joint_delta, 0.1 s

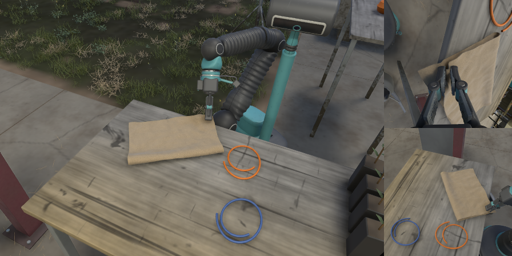R joints -2 -43 127 25 72 41, 271 101 26, 37 42 -83, 56 61 56, 8. Torso joints 155. Camera 823 641 662, -49 -56 -67, -77 64 3

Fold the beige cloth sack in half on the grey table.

R503499496501506499517
